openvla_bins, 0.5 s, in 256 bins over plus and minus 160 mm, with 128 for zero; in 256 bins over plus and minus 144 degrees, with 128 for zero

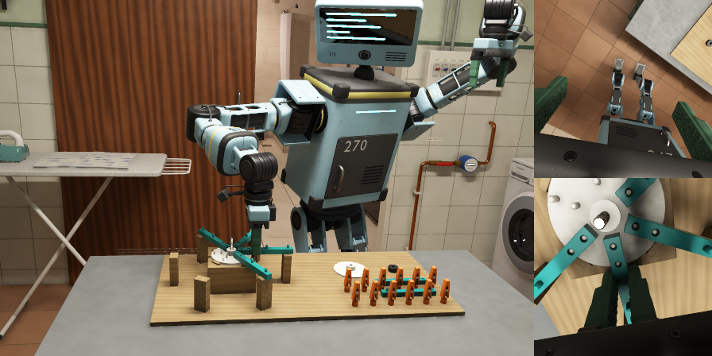R -28 175 1145, -4 96 27, -12 -27 95, 13. L 636 -275 1330, -4 96 27, -88 9 -47, 110. Base. Camera 1445, 4 -96 -27

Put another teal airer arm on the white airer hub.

128 128 128 128 128 128 64 128 128 128 128 128 128 255 128 128 128
